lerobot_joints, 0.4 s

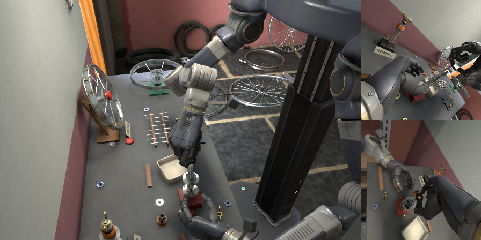R joints 14 51 -62 105 33 -89 37, 453 45 1019, -4 7 -100, 87 49 0, 10, tips 18 29 107, 18 64 108, 7 44 67, -10 42 59, -22 41 54. L joints 61 38 -81 62 130 -68 -20, 478 112 934, -34 -93 -12, -94 35 0, 34, tips 15 -23 124, 21 -71 126, 4 -71 126, -13 -72 122, -28 -74 110. Torso joints 635. Base. Camera 749 489 1617, -39 -66 -64, -86 51 0
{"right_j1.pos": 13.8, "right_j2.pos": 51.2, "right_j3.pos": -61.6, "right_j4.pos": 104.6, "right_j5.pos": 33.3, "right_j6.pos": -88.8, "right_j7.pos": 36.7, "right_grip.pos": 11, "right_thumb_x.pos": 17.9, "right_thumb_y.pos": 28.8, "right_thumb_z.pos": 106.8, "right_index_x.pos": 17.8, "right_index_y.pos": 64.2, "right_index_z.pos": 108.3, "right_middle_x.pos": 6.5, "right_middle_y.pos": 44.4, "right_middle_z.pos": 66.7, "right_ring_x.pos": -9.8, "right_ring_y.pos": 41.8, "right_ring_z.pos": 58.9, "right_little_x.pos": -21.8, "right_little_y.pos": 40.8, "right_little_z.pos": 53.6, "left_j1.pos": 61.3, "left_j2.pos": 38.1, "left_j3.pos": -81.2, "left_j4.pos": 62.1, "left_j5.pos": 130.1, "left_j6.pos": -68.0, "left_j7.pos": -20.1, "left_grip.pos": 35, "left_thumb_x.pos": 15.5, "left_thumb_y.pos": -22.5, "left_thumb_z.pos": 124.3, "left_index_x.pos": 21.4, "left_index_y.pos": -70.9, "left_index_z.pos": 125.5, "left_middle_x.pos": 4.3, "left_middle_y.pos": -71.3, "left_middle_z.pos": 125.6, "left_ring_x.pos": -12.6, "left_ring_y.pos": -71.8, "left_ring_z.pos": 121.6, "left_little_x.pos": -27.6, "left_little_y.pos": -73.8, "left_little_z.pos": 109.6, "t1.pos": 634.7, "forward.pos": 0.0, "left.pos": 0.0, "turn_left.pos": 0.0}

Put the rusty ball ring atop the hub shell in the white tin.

{"right_j1.pos": 13.1, "right_j2.pos": 52.5, "right_j3.pos": -60.4, "right_j4.pos": 104.7, "right_j5.pos": 34.3, "right_j6.pos": -90.1, "right_j7.pos": 37.0, "right_grip.pos": 0, "right_thumb_x.pos": 19.2, "right_thumb_y.pos": 40.8, "right_thumb_z.pos": 101.9, "right_index_x.pos": 19.8, "right_index_y.pos": 53.7, "right_index_z.pos": 103.4, "right_middle_x.pos": 6.5, "right_middle_y.pos": 44.3, "right_middle_z.pos": 64.5, "right_ring_x.pos": -9.8, "right_ring_y.pos": 42.7, "right_ring_z.pos": 56.3, "right_little_x.pos": -20.9, "right_little_y.pos": 41.8, "right_little_z.pos": 51.2, "left_j1.pos": 61.3, "left_j2.pos": 38.1, "left_j3.pos": -81.2, "left_j4.pos": 62.1, "left_j5.pos": 130.1, "left_j6.pos": -68.0, "left_j7.pos": -20.1, "left_grip.pos": 35, "left_thumb_x.pos": 15.3, "left_thumb_y.pos": -22.1, "left_thumb_z.pos": 124.7, "left_index_x.pos": 21.4, "left_index_y.pos": -70.2, "left_index_z.pos": 125.5, "left_middle_x.pos": 4.3, "left_middle_y.pos": -71.1, "left_middle_z.pos": 125.6, "left_ring_x.pos": -12.6, "left_ring_y.pos": -71.7, "left_ring_z.pos": 121.6, "left_little_x.pos": -27.4, "left_little_y.pos": -74.5, "left_little_z.pos": 109.5, "t1.pos": 634.6, "forward.pos": 0.0, "left.pos": 0.0, "turn_left.pos": 0.0}
